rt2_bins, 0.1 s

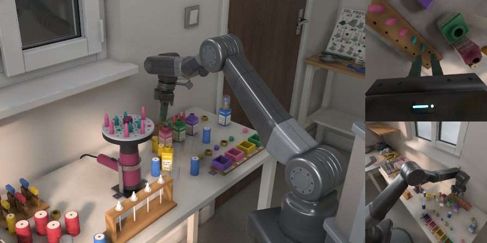R 741 248 80, 1 11 -99, -99 10 0, 21. Base. Camera -715 583 831, 85 -24 -46, -26 -96 2

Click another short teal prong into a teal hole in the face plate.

0 128 128 119 128 128 128 207 128 128 128
